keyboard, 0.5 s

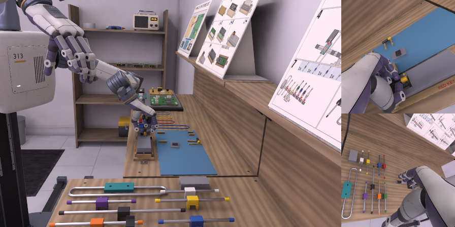R -211 95 589, 0 100 0, 93 0 -38, 96, tips 15 -12 123, 21 106 124, 4 106 125, -13 107 122, -28 104 102. L -80 386 1007, 2 99 -14, -99 0 -11, 0, tips 17 -35 106, 19 -56 108, 6 -44 69, -10 -40 62, -21 -40 56. Base. Camera 1210, 1 28 96, 100 -5 0

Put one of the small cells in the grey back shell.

L> d1 f5 k3 q1
